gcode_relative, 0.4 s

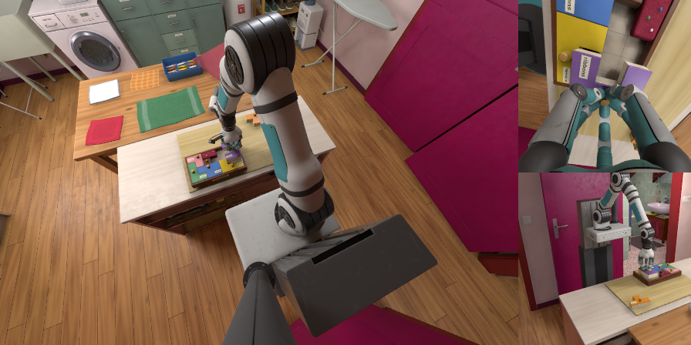R 525 80 112, 0 0 -100, 75 -66 0, 9, tips 0 -13 145, 12 -4 145, 7 10 145, -8 10 145, -13 -4 145. Base. Camera -1 163 869, 40 -17 -90, -40 -92 0

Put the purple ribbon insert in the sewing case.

G91 G1 X-0.1 Y-0.1 Z-2.1 A0.2 B-0.1 C0.0 S0.0
